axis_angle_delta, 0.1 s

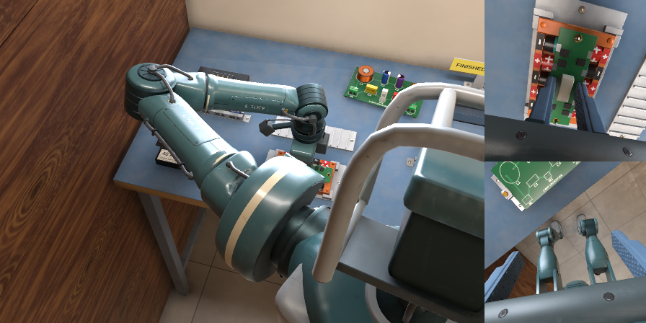R 350 -39 1080, 0 0 -100, 0 -100 0, 110. L 326 337 892, 0 -1 -100, 92 40 0, 25. Base. Camera -224 2 1827, 41 39 -82, 65 -76 -4

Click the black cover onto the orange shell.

right position: 0.0 0.0 0.0
left position: 0.0 0.1 0.8; gripper: 6.5
base: 0.0 0.0 0.0
